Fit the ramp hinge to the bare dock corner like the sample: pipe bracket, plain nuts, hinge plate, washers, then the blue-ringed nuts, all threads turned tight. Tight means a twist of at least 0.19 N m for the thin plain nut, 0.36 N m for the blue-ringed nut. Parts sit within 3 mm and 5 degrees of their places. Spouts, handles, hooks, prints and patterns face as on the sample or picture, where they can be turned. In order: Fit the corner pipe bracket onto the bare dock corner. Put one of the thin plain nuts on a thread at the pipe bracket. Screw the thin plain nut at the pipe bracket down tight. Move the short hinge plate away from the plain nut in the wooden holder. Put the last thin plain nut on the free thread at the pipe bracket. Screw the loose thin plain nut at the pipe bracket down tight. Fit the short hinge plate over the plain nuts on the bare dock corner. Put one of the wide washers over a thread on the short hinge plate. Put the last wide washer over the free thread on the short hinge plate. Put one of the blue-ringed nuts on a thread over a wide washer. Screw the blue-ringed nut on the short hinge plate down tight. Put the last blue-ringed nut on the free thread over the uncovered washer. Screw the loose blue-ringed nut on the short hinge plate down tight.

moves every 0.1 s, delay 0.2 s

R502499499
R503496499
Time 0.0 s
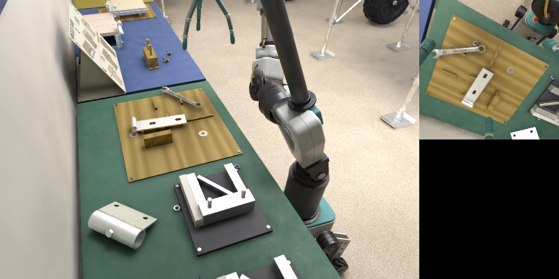C541 R497604502500600500528500404175t500404700i583548700m417548700e559572552

R504490500500500501500e506491498
R505482500e512480496
R506474500e514471496
R506468500500500501500e508468498
R503467500e503469500
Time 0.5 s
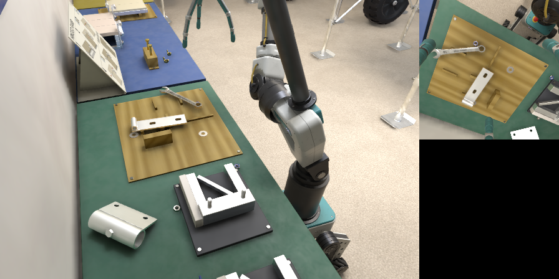C541 R498600502499600500528500404175t500404700i583548700m417548700e563567551

R501468500e500470501
R501471499e500471502
R501472499e500472503
R501474499e499472503
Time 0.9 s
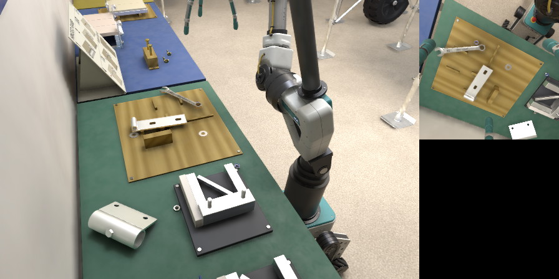C541 R499588502499600500528500404175t500404700i583548700m417548700e565555550

R501473499e499472503
R500474499e499472503
R499473498e498472502
R499474498e497473502
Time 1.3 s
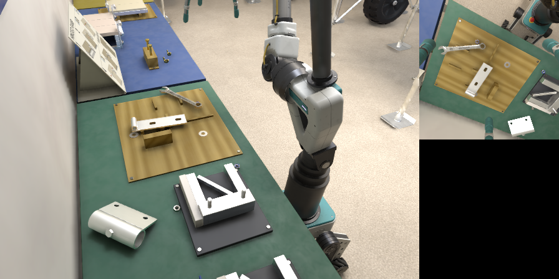C541 R499579502499600500528500404175t500404700i583548700m417548700e565545550

R498475498500500500500e496473501
R498479498e496474502
R498485498500500499500e496478504
R498492498
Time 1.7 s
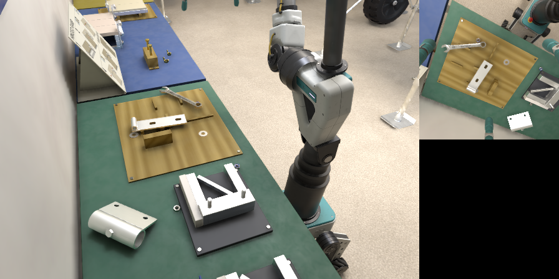C541 R498571502499600500528500404175t500404700i583548700m417548700e565535550

hold
hold
hold
hold
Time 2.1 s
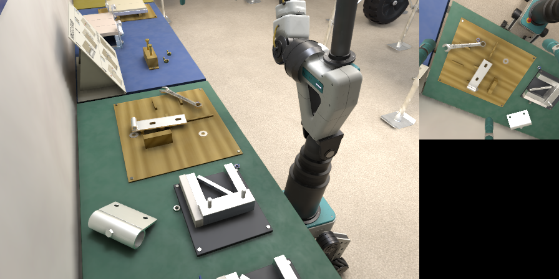C541 R497568502500600500528500404175t500404700i583548700m417548700e564531550

R503498499
B500501500
B499508500
B497522500
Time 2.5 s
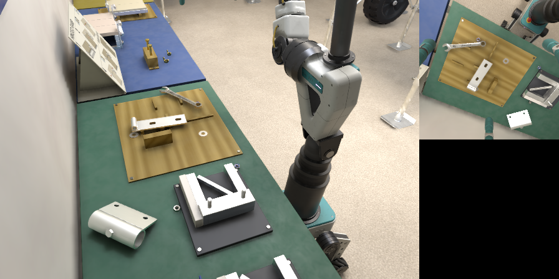C541 R497568502500600500528499404175t500404700i583548700m417548700e564531550

B495538500
B494551500
B493558500
B493559500
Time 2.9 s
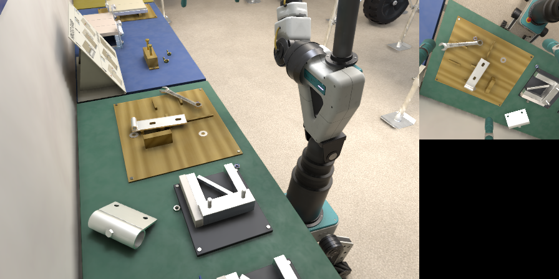C541 R501569494500600499528499404175t500404700i583548700m417548700e570530536

B494553500
B495544500
B496531500
B498516500
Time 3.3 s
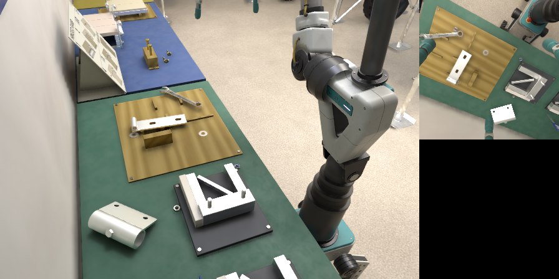C541 R512568467500600501528501404175t500404700i583548700m417548700e579531515

hold
hold
hold
hold
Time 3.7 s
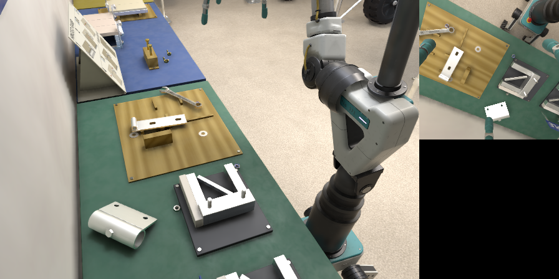C541 R513568463500600500528500404175t500404700i583548700m417548700e580532513

hold
hold
hold
hold
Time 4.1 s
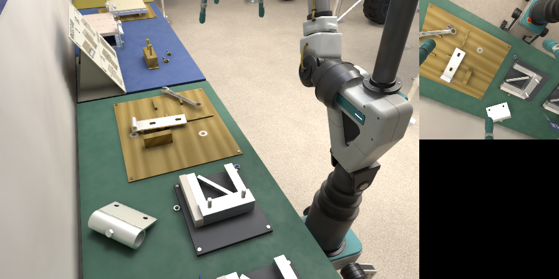C541 R513568464500600499528499404175t500404700i583548700m417548700e580531512

hold
hold
B500500500
hold
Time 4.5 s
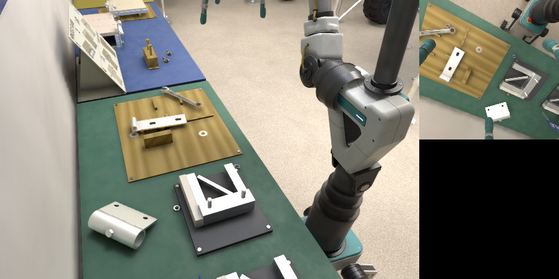C541 R513568463500600500528500404175t500404700i583548700m417548700e580531512

hold
hold
hold
hold
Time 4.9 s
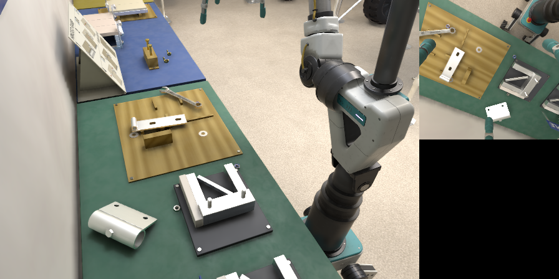C541 R513568463500600500528499404175t500404700i583548700m417548700e580531512

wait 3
Rt500504499i503502499m497502499
Rt500514503
Rt500529506
Rt500529505
Rt500529503
Rt500529501
